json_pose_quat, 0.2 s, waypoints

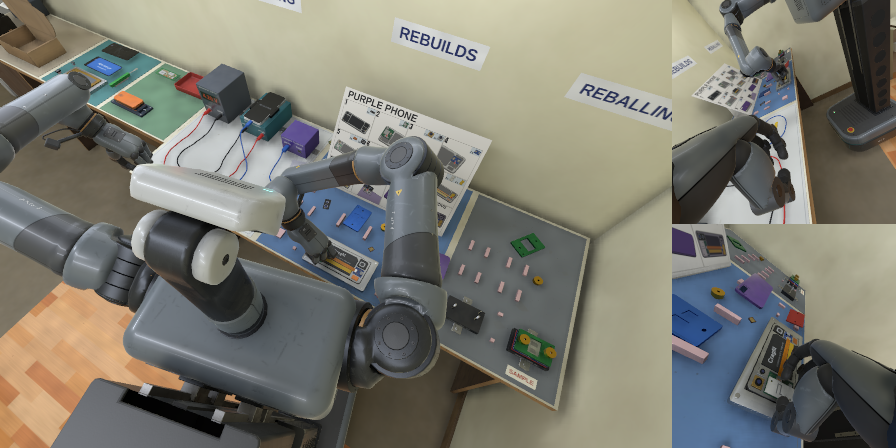R 347 9 19, 0 0 -100, -40 -92 0, 12, tips 17 26 107, 26 66 108, 6 44 72, -13 40 64. L 387 538 144, -1 0 -100, -13 99 0, 4, tips 17 -32 108, 25 -60 109, 6 -44 75, -13 -40 66. Base. Camera -35 -150 843, 50 14 -85, 29 -96 1
{"right": {"position": [0.347, 0.009, 0.019], "rotation": [0.001, 0.979, -0.203, -0.001], "gripper": 0.012, "thumb": [0.017, 0.026, 0.107], "index": [0.026, 0.066, 0.108], "middle": [0.006, 0.044, 0.072], "ring": [-0.013, 0.040, 0.064]}, "left": {"position": [0.387, 0.538, 0.144], "rotation": [0.007, 0.067, -0.998, 0.002], "gripper": 0.004, "thumb": [0.017, -0.032, 0.108], "index": [0.025, -0.060, 0.109], "middle": [0.006, -0.044, 0.075], "ring": [-0.013, -0.040, 0.066]}, "base": [0.000, 0.000, 0.000]}

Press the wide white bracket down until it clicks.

{"right": {"position": [0.347, 0.009, 0.020], "gripper": 0.009, "thumb": [0.017, 0.030, 0.107], "index": [0.025, 0.063, 0.108], "middle": [0.006, 0.044, 0.075], "ring": [-0.013, 0.040, 0.066]}, "left": {"index": [0.026, -0.060, 0.109], "ring": [-0.013, -0.040, 0.065]}}
